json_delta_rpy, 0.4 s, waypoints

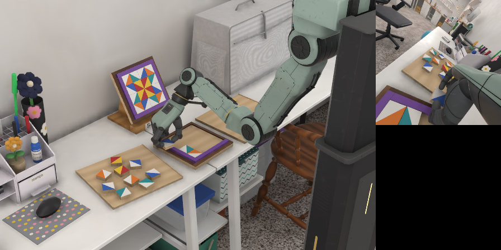R 585 137 59, 1 0 -100, 3 100 0, 19, tips 22 29 129, 23 82 131, 8 53 79, -13 49 71. Base. Camera -896 1241 1283, 66 -54 -53, -63 -78 1

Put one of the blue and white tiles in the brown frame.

{"arm": {"position": {"x": 4.4, "y": -58.2, "z": -13.1}, "rotation": {"roll": -0.3, "pitch": 0.5, "yaw": 10.2}, "grip": 0.04, "thumb": {"thumb_x": 0.0, "thumb_y": 4.5, "thumb_z": -1.7}, "index": {"index_x": 0.3, "index_y": -4.4, "index_z": -1.4}, "middle": {"middle_x": 0.0, "middle_y": 0.9, "middle_z": -2.7}, "ring": {"ring_x": 0.0, "ring_y": 1.8, "ring_z": -2.8}}, "base": {"forward": -0.2, "left": 0.0, "turn_left": 0.0}}
